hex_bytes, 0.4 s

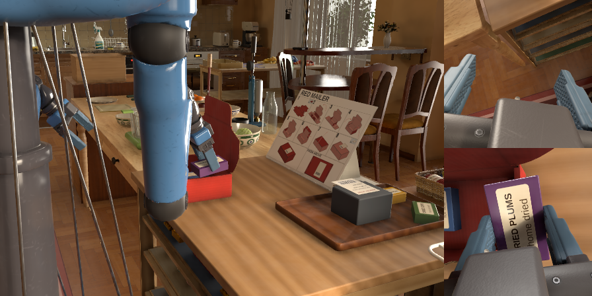R -34 408 1330, 34 89 31, 51 10 -85, 57. L -432 370 1472, 61 74 27, -3 37 -93, 94. Base. Camera 1310, 0 27 96, 100 -1 0

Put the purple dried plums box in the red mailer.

8304928D57CE7E09787E6800800800800800800000800800800
